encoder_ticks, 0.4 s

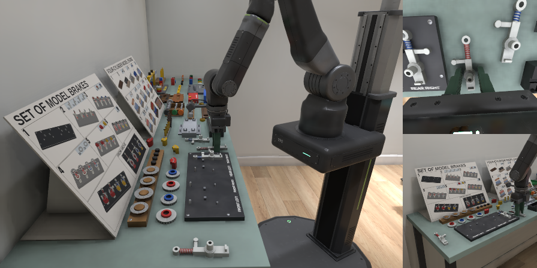R joints 8 43 111 0 27 13, 417 -118 13, 0 0 -100, -37 -93 0, 30. Torso joints 472. Base. Camera 825 612 405, -40 -83 -38, -90 43 0
2143,2534,3309,2049,2351,2197,30,472,0,0,2048

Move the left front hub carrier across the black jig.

2143,2534,3309,2049,2352,2197,0,472,0,0,2048
